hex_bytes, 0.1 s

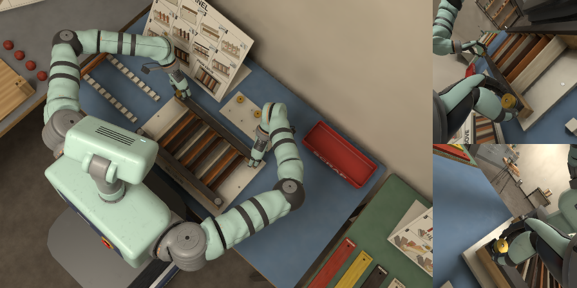R 209 1395 419, 0 100 0, -48 0 -88, 28, tips 12 19 105, 20 59 105, 5 59 105. L -61 1397 665, -1 100 1, -73 -2 68, 29, tips 13 -19 105, 20 -60 105, 6 -60 105. Base. Camera 2305, 5 95 32, 100 -5 0

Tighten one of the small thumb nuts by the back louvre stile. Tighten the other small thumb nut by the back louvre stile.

8038057FE80180859BA2D8008008008008008008008008008008008007F57F75A7A21800800800800800800800800800800800800
